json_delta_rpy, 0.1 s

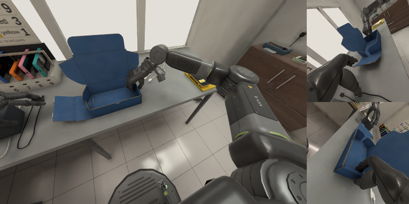R 566 -138 43, 13 -3 -99, 14 99 -1, 9, tips 13 33 125, 23 56 125, 7 58 125, -10 43 56, -22 42 51. L 528 276 83, 19 -32 -93, -46 81 -37, 93, tips -2 3 121, 21 -103 125, 2 -106 126, -10 -99 123, -28 -103 103. Base. Head -24 40. Camera 186 -34 445, 53 -31 -79, -40 -91 10

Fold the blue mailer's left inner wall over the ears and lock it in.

{"right": {"grip": 0.20, "thumb": {"thumb_x": 1.0, "thumb_y": -2.4, "thumb_z": -0.5}, "index": {"index_x": 0.2, "index_y": 3.1, "index_z": 0.0}, "middle": {"middle_x": 0.0, "middle_y": 2.6, "middle_z": 0.0}, "ring": {"ring_x": 0.3, "ring_y": -1.5, "ring_z": 1.6}, "little": {"little_x": -0.4, "little_y": -1.0, "little_z": 0.9}}}
